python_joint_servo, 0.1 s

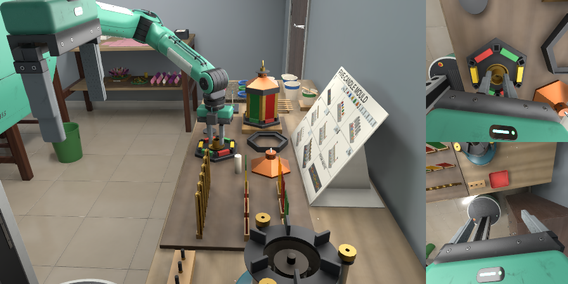R joints 124 68 -101 130 -67 97 -118, 404 -297 433, 0 0 -100, 0 -100 0, 110. L joints 61 63 -88 103 70 -69 122, 513 371 54, 1 0 -100, 98 -21 1, 27. Torso joints 734. Base. Camera 594 -659 575, -8 89 -45, 100 7 -3
right.servo_j([2.171, 1.178, -1.771, 2.263, -1.170, 1.700, -2.054])
right.gripper.move(0.110)
left.servo_j([1.058, 1.097, -1.534, 1.804, 1.226, -1.212, 2.124])
left.gripper.move(0.027)
torso.move(0.734)
base.move(0.000, 0.000, 0.000)

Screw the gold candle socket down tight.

right.servo_j([2.174, 1.177, -1.769, 2.261, -1.166, 1.702, -2.054])
left.servo_j([1.094, 1.100, -1.577, 1.806, 1.242, -1.199, 1.847])
left.gripper.move(0.000)
torso.move(0.732)
